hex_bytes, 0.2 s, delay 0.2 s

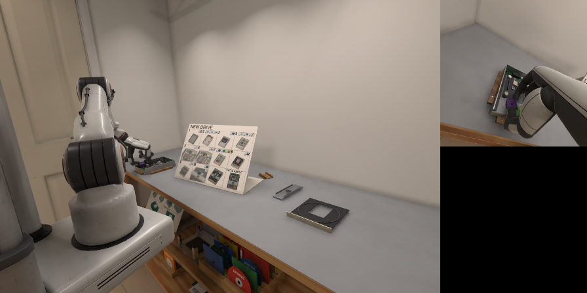R -483 381 1258, 0 100 9, 85 -5 53, 12, tips 24 42 156, 25 86 156, 9 64 89, -14 61 79, -31 60 72. Base. Camera 419, -2 23 97, 100 7 0

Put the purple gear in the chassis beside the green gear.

7FF80D80983880F805FFF800800800800800800800800800800800800800800800800800800
